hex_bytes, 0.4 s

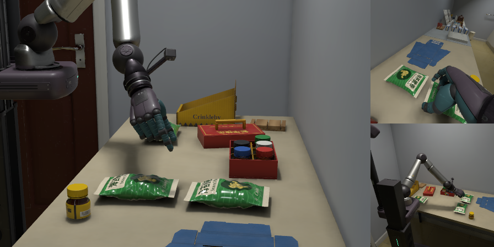R -34 332 1172, 49 87 -3, -7 0 -100, 42, tips 16 8 125, 15 86 126, 6 44 74, -10 40 66, -21 39 59. Base. Camera 458, 0 24 97, 100 0 0

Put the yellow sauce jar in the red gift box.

459C0A5F16277FEB588FD800800800800800800800800800800800800800800800800800800
